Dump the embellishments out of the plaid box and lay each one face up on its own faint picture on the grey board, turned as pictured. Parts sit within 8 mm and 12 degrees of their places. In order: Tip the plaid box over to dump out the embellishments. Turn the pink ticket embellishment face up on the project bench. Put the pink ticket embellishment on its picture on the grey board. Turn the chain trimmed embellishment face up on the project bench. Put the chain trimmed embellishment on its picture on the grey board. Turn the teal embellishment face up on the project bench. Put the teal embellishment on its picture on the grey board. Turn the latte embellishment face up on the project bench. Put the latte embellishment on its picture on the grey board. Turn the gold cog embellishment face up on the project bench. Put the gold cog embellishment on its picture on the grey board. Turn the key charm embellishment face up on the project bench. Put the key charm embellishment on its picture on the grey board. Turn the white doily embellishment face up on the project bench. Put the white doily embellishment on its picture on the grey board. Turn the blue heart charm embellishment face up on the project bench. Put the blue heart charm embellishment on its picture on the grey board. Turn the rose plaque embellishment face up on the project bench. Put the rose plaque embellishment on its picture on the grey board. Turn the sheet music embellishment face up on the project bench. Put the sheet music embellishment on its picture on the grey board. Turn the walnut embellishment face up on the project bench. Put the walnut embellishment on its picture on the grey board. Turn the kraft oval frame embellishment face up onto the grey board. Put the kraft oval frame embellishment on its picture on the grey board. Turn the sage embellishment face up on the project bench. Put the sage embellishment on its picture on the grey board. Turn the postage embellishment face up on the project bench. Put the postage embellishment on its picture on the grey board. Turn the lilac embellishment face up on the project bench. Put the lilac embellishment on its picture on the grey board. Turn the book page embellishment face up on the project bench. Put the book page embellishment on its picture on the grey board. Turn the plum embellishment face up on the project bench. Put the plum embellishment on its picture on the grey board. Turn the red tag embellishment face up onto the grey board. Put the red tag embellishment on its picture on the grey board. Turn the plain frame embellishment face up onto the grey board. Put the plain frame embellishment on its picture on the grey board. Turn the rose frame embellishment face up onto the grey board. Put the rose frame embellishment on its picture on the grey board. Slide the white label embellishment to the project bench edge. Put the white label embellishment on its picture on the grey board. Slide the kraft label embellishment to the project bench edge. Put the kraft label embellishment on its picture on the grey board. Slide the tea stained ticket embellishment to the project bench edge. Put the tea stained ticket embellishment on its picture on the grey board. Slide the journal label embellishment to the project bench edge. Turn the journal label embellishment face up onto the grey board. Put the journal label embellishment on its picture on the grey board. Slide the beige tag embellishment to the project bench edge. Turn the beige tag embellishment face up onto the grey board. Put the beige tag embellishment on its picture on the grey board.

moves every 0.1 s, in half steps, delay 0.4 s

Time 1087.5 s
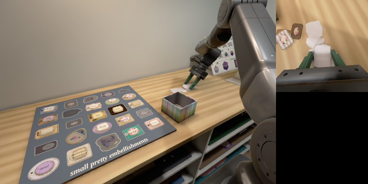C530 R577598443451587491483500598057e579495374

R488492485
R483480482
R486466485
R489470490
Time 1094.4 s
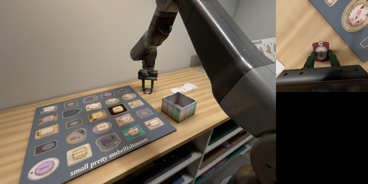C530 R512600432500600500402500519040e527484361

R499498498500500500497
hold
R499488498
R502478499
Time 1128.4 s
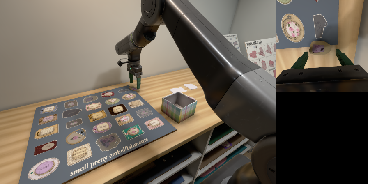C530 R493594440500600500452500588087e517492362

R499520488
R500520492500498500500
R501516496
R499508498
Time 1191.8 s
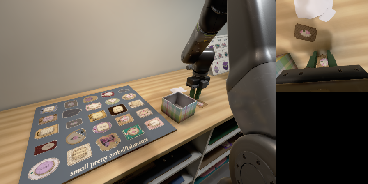C530 R574599406500600500588500547028e554469350

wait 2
R502502493
R505502488
R509502479
R514502474
R515502471
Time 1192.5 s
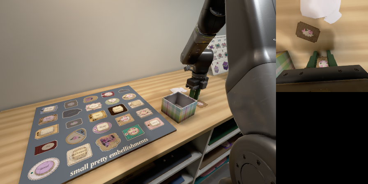C530 R574600406500600500587500550029e554470350

R513502472
R515502469
R515502471
R515502471
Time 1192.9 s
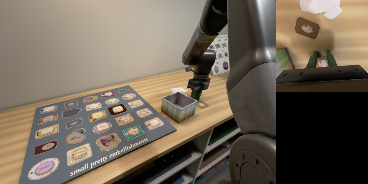C530 R576600403500600500587500550028e555469349

R515502471
R515502471
R515502471
R515502469
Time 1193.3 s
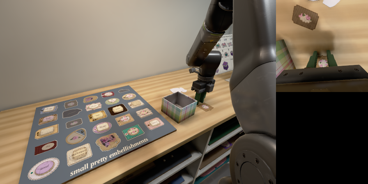C530 R579600397500600500587500550028e558466346

R515502471
R516502469
R515502471
R512502474
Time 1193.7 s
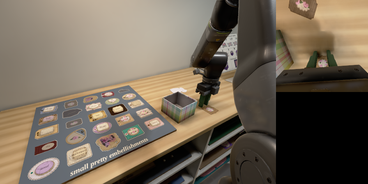C530 R582600392500600500587500550028e559465345

R512502474
hold
R502502493
hold
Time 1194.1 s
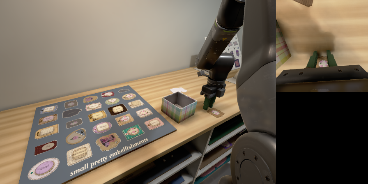C530 R585600387500600500587500550029e562463342

hold
R504502491
R508502483
R509502479
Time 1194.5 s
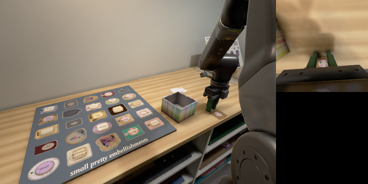C530 R587600384500600500587500550028e563463341

R511502478
R509502481
R508502483
R503502489
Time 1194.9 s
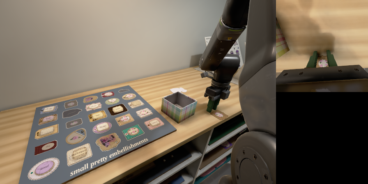C530 R588600382500600500587500550028e563462341

hold
hold
R498490501500500500540
R499480498500500500540
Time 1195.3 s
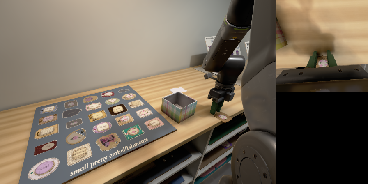C530 R590600378500600500587500550028e565461339

R509480481500504500540
R522488459500506500540
R529496447500508500540
R527498447500508500519
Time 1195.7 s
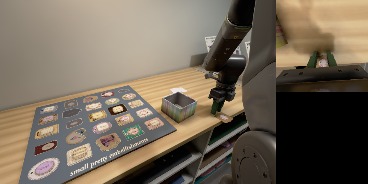C530 R590598378500600500587500550028e565460338

R522498459502506499500
R515500471500504500500
R508500483
hold
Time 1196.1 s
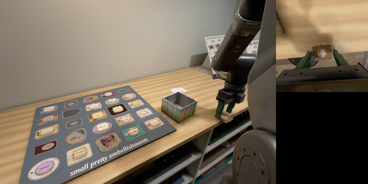C530 R595597369500600500589500545070e567458334

hold
hold
R499508496
R499518496
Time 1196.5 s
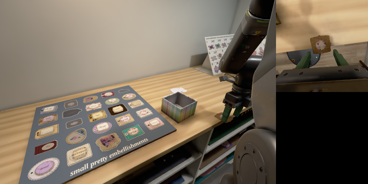C530 R598597364499600500590501543070e570456331

R499518498
R499512498
hold
hold
hold
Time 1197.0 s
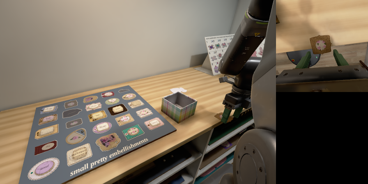C530 R598599364500600500590501543070e571458333

R499498498502500499497
R499498498502500499496
hold
hold
R498500501500500500497
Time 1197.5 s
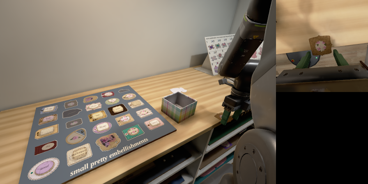C530 R598601364500600500590500543070e571459334

hold
R499500498500500500497
hold
hold
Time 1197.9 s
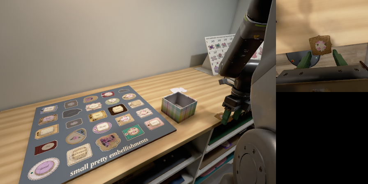C530 R598601364500600501590500543063e571459334

hold
hold
hold
R495488503
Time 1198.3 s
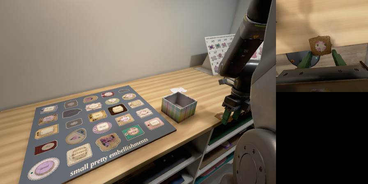C530 R598601364500600500590500543062e571459334

R490476511
R484476527
R478480541
R477484539
R482488527
R489494513
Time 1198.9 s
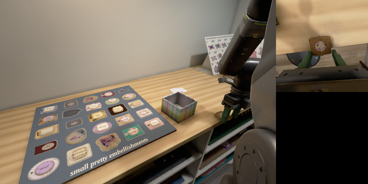C530 R598598365500600500590500543062e570457333

hold
R499498498
hold
R499496498
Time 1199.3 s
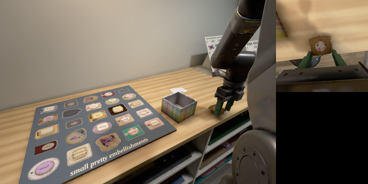C530 R593595374500600500590500543062e566457334

R498480499
R490460501500498500500
R464436503500492500500
R434420507500484500500
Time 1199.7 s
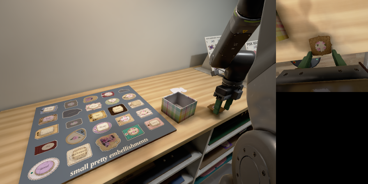C530 R593594374500600500590500543062e566457333

R404432511500476500500
R384454514500470500500
R374474515500468500500
R370488516500468500500
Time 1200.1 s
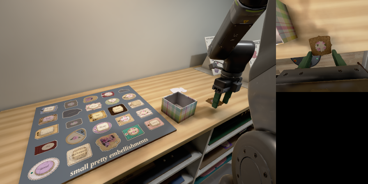C530 R585581375500600500587500549062e559450324

R368496517501468502500
R368498517501466502500
R368500517501466502500
R368502519501468502500
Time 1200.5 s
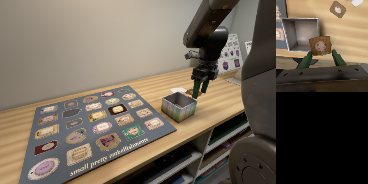C530 R558575379501600500573499568062e546447318

R368500519499468502500
R368500517498466501500
R366500519501466502500
R368502519501466502500
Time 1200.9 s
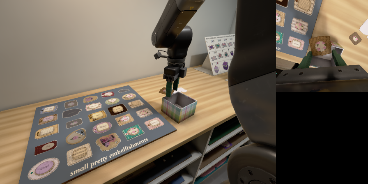C530 R532574382500600500556500583062e537448318

R370502516501468502500
R368500517501468502500
R368498519501468502500
R370500518501466502500
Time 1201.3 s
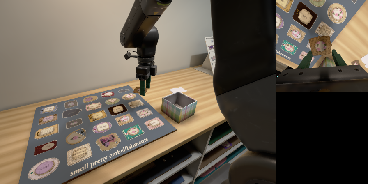C530 R503574386500600500533500594062e523452321

R370500516501466502500
R370500516501468502500
R372502518501468502500
R372506518500468500500
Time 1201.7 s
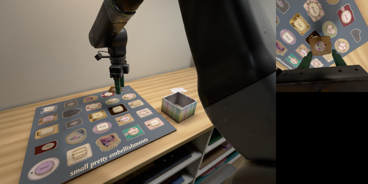C530 R474574390500600500508500600062e509459324

R374516517500468500500
R378532516501468502500
R394556516501472502500
R418578511501480502500
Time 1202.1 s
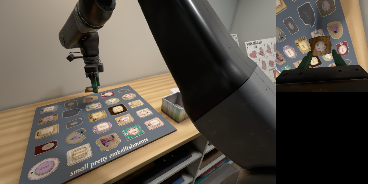C530 R441575394501600499480501598062e489474328

R454578506501488502500
R486562504
R501536502
R504518499501500502507
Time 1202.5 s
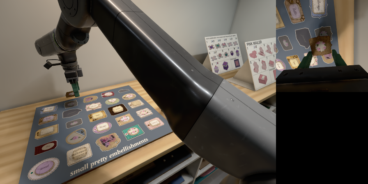C530 R417587398501600499460501592062e474496332

R502506499
hold
hold
hold
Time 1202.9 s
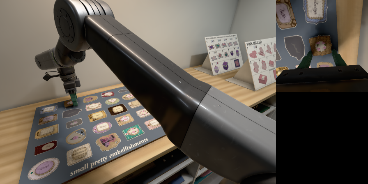C530 R414597398500600499458501591062e471503334

hold
hold
R504498499
R506496500
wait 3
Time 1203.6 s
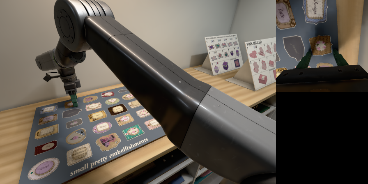C530 R414597398500600499458500591069e471503334

R512484499
R528468503500502500497
R564462508500506500500
R601466512500508500500
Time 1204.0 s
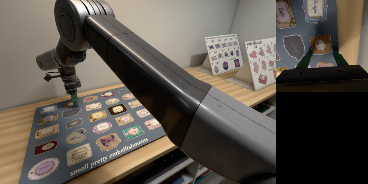C530 R415597398500600499458500591069e471502334

R624474515500510500500
R630484515500510500500
R631490517500510500497
R633494516499510498500
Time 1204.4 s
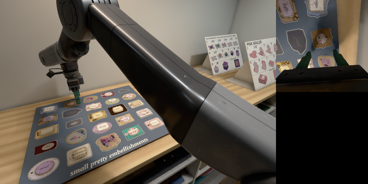C530 R422592399500600500460500592069e476495334

R633496516499510498497
R630496515500510500500
R630496515500510500497
R633496516501510498500
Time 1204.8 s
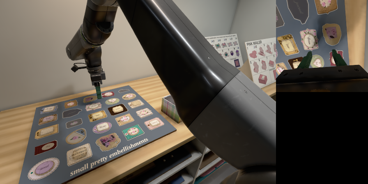C530 R453588403499600500468500595063e494477336

R633496516501512498497
R630496515500512500500
R630498515500510500497
R630498515499510498500
